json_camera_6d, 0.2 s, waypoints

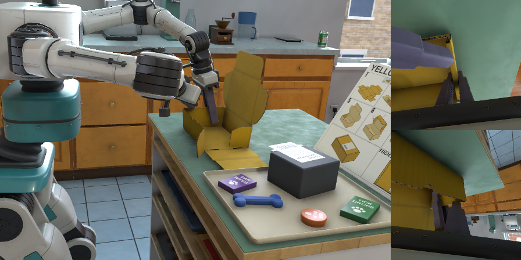R -13 -80 1333, 25 24 94, -88 -34 33, 0. L 57 -37 1384, 20 90 39, -30 -32 90, 13. Base. Camera 433, 6 -95 -32
{"right": {"position": [-0.013, -0.080, 1.333], "rotation": [-0.396, 0.909, -0.127, -0.882, -0.339, 0.327], "gripper": 0.000}, "left": {"position": [0.057, -0.037, 1.384], "rotation": [-0.932, 0.297, -0.207, -0.302, -0.323, 0.897], "gripper": 0.013}, "base": [0.000, 0.000, 0.000]}

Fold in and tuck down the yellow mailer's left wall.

{"right": {"position": [-0.011, -0.052, 1.340], "rotation": [-0.426, 0.886, -0.183, -0.870, -0.346, 0.351], "gripper": 0.000}, "left": {"position": [0.061, -0.035, 1.387], "rotation": [-0.935, 0.289, -0.206, -0.298, -0.321, 0.899], "gripper": 0.013}, "base": [0.000, 0.000, 0.000]}
